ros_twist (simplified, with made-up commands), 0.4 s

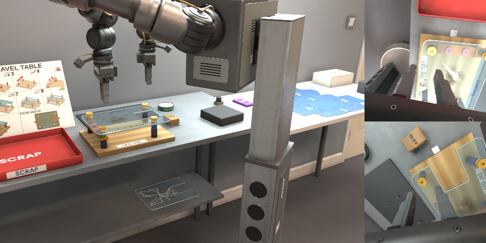R 439 -64 1061, 0 0 -100, -67 74 0, 34. L 421 231 1065, 0 0 -100, 79 -61 0, 32. Base. Camera -404 1159 1453, 45 -82 -36, -87 -49 2

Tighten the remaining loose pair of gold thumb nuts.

finished: true
